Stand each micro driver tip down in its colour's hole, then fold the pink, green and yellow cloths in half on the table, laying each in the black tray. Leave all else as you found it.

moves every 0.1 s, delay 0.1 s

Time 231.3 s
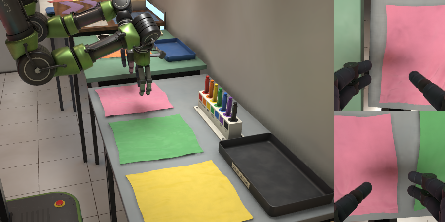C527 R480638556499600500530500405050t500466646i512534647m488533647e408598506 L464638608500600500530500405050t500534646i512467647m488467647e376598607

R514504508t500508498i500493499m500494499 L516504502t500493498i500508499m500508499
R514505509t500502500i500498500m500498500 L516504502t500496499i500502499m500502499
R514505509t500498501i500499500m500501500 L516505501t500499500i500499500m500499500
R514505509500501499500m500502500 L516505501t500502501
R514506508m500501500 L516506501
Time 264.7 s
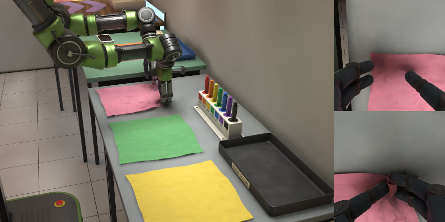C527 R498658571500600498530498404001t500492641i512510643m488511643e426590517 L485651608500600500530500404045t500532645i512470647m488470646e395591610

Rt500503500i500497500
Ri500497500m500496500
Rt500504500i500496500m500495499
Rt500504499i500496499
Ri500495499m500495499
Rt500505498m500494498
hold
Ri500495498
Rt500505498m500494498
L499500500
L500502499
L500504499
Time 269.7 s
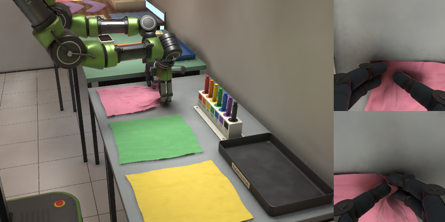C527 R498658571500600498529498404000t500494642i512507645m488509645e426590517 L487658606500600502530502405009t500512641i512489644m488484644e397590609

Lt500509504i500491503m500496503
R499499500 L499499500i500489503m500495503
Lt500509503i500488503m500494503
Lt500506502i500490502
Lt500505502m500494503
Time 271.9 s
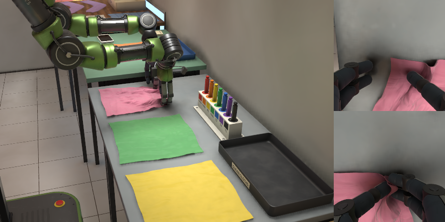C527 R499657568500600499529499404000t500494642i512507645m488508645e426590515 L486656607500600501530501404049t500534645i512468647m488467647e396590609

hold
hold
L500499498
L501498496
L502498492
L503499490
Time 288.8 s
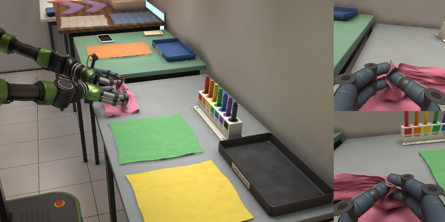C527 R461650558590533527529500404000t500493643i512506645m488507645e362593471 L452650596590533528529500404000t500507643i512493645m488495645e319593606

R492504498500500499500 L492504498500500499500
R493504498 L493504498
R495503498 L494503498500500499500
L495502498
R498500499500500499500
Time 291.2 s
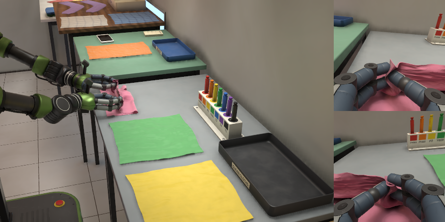C527 R456652557591515540540502408000t500493643i512506645m488507645e360593474 L447652595597516519519499402000t500507643i512493645m488494645e320594602

R497502498504492491500 L496502499502508489500
R497502498504492491500 L495502499502507489500
R497502498504493491500 L496502500502507490500
R497502498504494492500 L496502500501507490500
R497502499504495493500 L497502500501506492500
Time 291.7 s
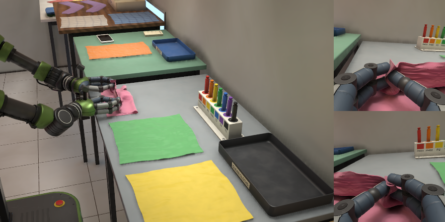C527 R455653556587501549549501413000t500493643i512506645m488507645e360595481 L445653595600501509509500400000t500507643i512493645m488494645e325595598

R498501499503496495500i500494498 L498501500501504494500
hold
L499500500
Rm500494497 L499500500500501499500
hold
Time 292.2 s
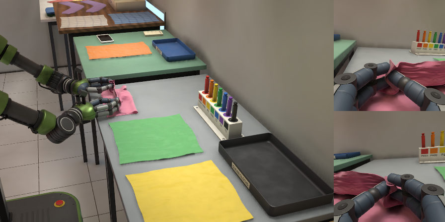C527 R454653556585495553553501415000t500493643i512506645m488507645e361596484 L445653595600495504504501400000t500507643i512493645m488494645e328596597

hold
hold
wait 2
R497500499 L498499499
R495500498t500501499i500501499m500500499 L495499499t500499499i500500499m500500499
R492500497t500489502i500512501m500511501 L492500498t500512502i500489501m500488501
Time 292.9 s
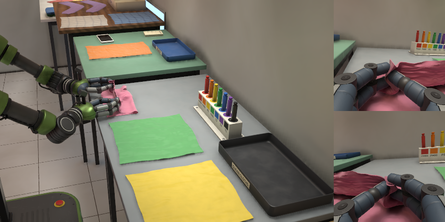C527 R454653556585495553553501415000t500493643i512506645m488507645e361595483 L444653594600494504504500400000t500507643i512493645m488494645e328596596

R491500496t500480502i500520501m500519501 L490500498t500520502i500481501m500480501
R490500496t500481502i500518501 L489500497t500520502i500482501m500481501
R489500495i500512501m500511501 L488500497t500512501m500488501
R487500495 L486500497
R486500494 L485500497
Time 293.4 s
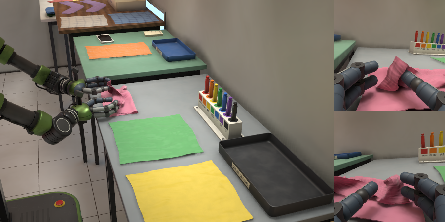C527 R450653554585495553553501415036t500473645i512526646m488526646e358594482 L440653594600494504504500400036t500527646i512474646m488474646e324595596

R485499494 L484499497
R484499493 L483498496
R483498493 L482498496
R483498493 L482498496
R483498493 L482499496
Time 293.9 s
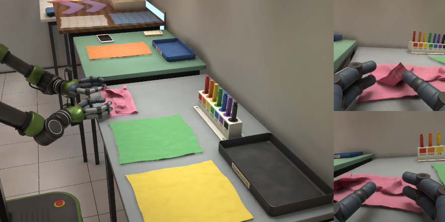C527 R444653552585495553553501415037t500472645i512527647m488526647e354592478 L434653592600494504504500400038t500528646i512473646m488473647e319593594

R484499494 L484498497
R487498495 L486499497
R489499496 L489498498
R493499497 L493499498
hold
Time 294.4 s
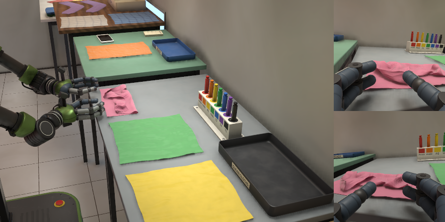C527 R438652550585495553553501415037t500472645i512527647m488526647e352590475 L428652591600494504504500400038t500528646i512473646m488473647e315591593

hold
hold
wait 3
R501500500
hold
hold
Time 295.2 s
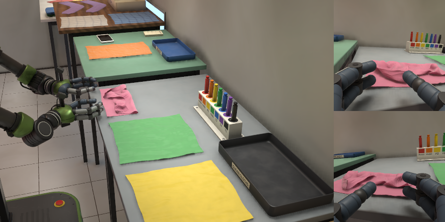C527 R438652549585495553553501415037t500472645i512527647m488526647e352590475 L427652591600494504504500400038t500528646i512473646m488473647e315591593

hold
R501498501501499502500 L500497500498500502500
R501495501501499504500 L501495500497501504500
R502492501502498508500 L502492501494502506500
R502490501503498511500 L503491501492502509500
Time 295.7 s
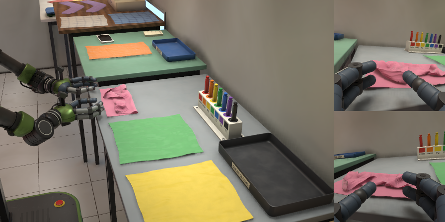C527 R438651550584498553554504416037t500472645i512527647m488526647e350590475 L428651591600497503503498400038t500528646i512473646m488473647e314591592

R504490501503497515500 L503490502491503512500
R504490501503497517500 L503490502490503514500
R504491500502497519500 L504490503490503516500
R504492500501497519500 L504492502490503517500
R505492500500497520500 L504492503490503518500
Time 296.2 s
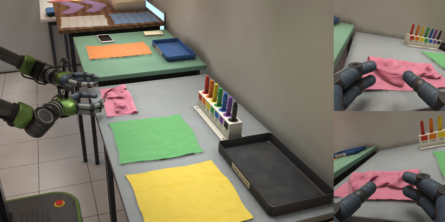C527 R440647550581515557554519418037t500472645i512527647m488526647e343587479 L429648591599517498501485401038t500528646i512473646m488473647e311588586

R505493500499498520500 L504493503491502518500
R505494500498498520500 L504494503492502519500
R505495500497498520500 L504495503493502519500
R505495500496498520500 L505495503494502520500
R506496500495498520500 L505496504494501520500
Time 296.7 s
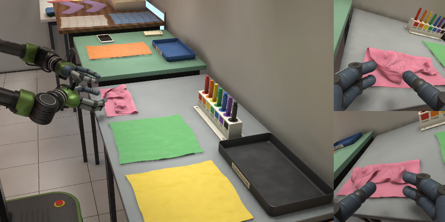C527 R441646550572537559550531419037t500472645i512527647m488526647e339586484 L430646592591541492503474403038t500528646i512473646m488473647e310587582

R506496500494498520500 L505496504495501521500
R506497500493499520500 L504497504495500521500
R505497499492499519500 L504497504496499521500
R505497499492500519500 L504498503497499521500
R506497499491500519500 L505498503497498521500
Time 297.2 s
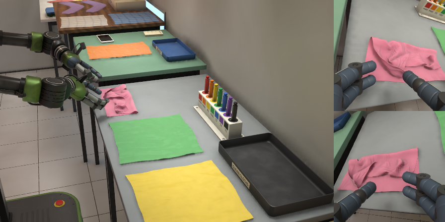C527 R443645550557560555542536417037t500472645i512527647m488526647e340587486 L432645594576564489511470405038t500528646i512473646m488473647e312588584

R506498500490501519500 L505498503498497521500
R506499500489502519500 L505499504498496521500
R506499500489503518500 L505499504499495521500
R506499499489504518500 L504500503499493521500
R505499499488506518500 L504500503499492521500
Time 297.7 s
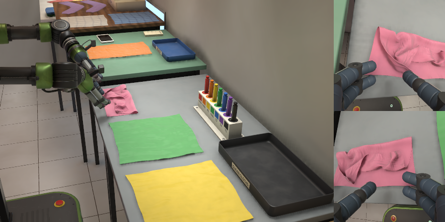C527 R445645550541580544531533411038t500472645i512527647m488526647e347590485 L433645595555583490524473407038t500528646i512473646m488473647e317592590

R505501500488507518500 L504501503499491520500
R505501500488509517500 L505501503499490519500
R505502500488510516500 L505501503499488519500
R506502500488511516500 L504502503500487518500
R506502500488513515500 L504503503500486518500
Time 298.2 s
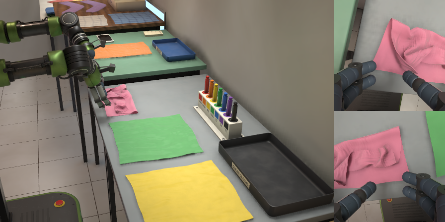C527 R447646549524594525514523404038t500472645i512527647m488526647e357594484 L435646596532595495544481412038t500528646i512473646m488473647e325595596

R505503500489514515500 L503504503500485517500
R505504500489515514500 L504504503499485516500
R505505499490516513500 L504504503500484515500
R504506499490515512500 L503505504500485514500
R504506499492515510500 L502506503500485513500
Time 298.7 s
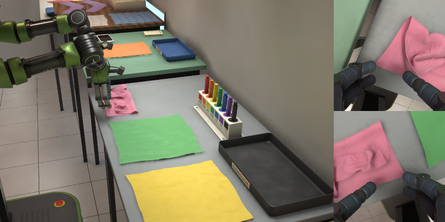C527 R449648548508599507491508401038t500472645i512527647m488526647e366597486 L436648598510599500564493423038t500528646i512473646m488473647e333598599

R503505499493512508500 L502505503500488510500
R502504499495510506500 L501504502500490508500
hold
hold
hold
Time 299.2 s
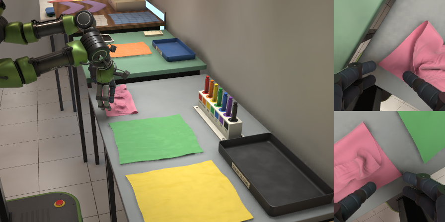C527 R450650548501600500478500402038t500472645i512527647m488526647e371598487 L436650599500600500573500432038t500528646i512473646m488473647e338599600

hold
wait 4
R498500499
hold
hold
R499499500
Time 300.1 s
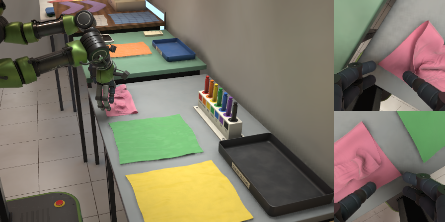C527 R449650548501600500478500402038t500472645i512527647m488526647e371598487 L436650599500600500573500432038t500528646i512473646m488473647e338599600

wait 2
R500502500 L500502499
R500504500 L500504499
R500508501499500501500 L500508499
R499510501 L500511499
R499512502 L500513499
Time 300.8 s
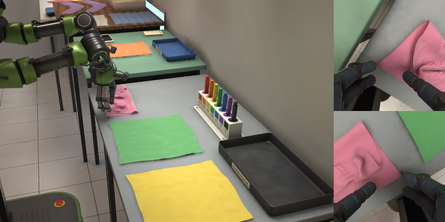C527 R450652548500600499478499402038t500472645i512527647m488526647e371598488 L436652599500600500573500432038t500528646i512473646m488473647e338599601

R500512501 L501512499
R500511501 L500511499
R500508500 L500508499
R499505500500501500500 L499505499
hold
